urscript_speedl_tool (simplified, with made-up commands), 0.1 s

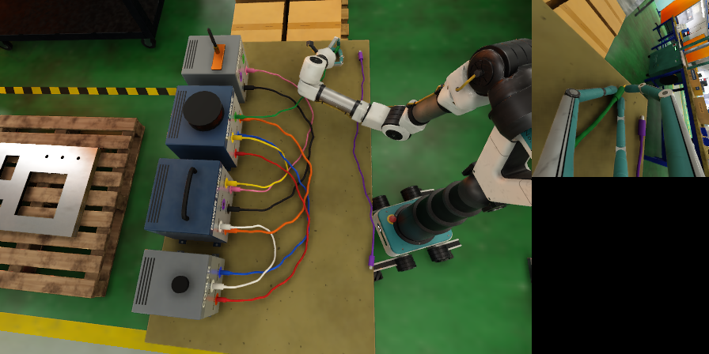R 175 1074 930, 40 53 75, 89 -42 -18, 17, tips 0 -14 199, 14 8 200, -12 8 199. Base. Camera 1089, -11 94 32, 99 12 0

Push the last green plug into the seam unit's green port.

speedl(in_tool([-0.004, -0.006, 0.003, 0.00, 0.00, 0.00]), a=5)
rq_move(242)
set_thumb([0.000, 0.057, -0.022])
set_index([-0.070, -0.046, -0.020])
set_middle([0.068, -0.052, -0.029])
set_base([0.000, 0.000, 0.00])
